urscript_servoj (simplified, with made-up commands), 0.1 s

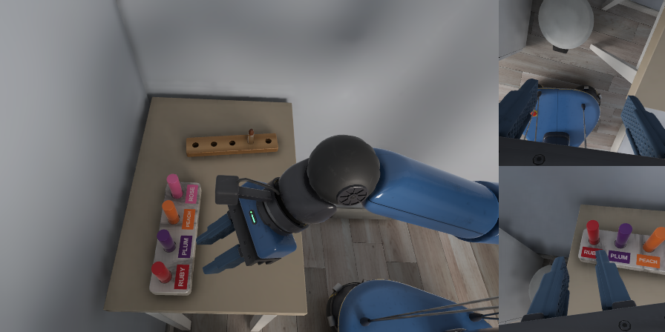R joints 12 6 108 14 -73 161, 602 -276 161, 68 9 -72, 13 -99 0, 32. L joints -32 25 86 2 -105 -153, 519 -64 130, 7 -8 -99, -10 -99 7, 94. Torso joints 721. Camera 593 -148 612, -13 -50 -86, -98 18 5
right: servoj([0.2142, 0.0999, 1.8891, 0.2460, -1.2674, 2.8110])
right: rq_move(168)
left: servoj([-0.5530, 0.4394, 1.4990, 0.0349, -1.8371, -2.6769])
left: rq_move(0)
set_torso([0.721])

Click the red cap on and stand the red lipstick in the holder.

halt
